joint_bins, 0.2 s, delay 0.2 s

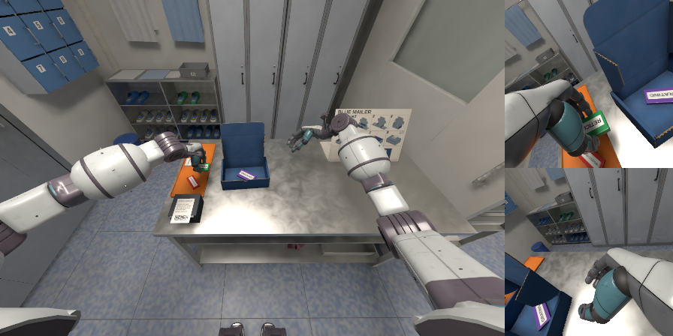R joints 49 29 -21 73 71 -73 24, 800 -210 961, -25 70 -67, 96 9 -27, 46, tips 21 24 153, 30 91 155, 6 91 154. L joints 58 55 -63 106 38 -60 53, 699 256 924, 2 -5 -100, -100 3 -2, 45, tips 21 -25 153, 30 -90 154, 5 -91 154. Torso joints 554. Base. Head 0 48. Camera 127 0 1532, 67 0 -74, 0 -100 0

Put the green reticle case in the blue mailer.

128 128 128 127 128 128 127 100 128 128 128 128 128 128 128 128 128 132 120 121 132 139 133 102 65 128 128 128 128 128 128 128 128 128 129 128 128 128 128 128
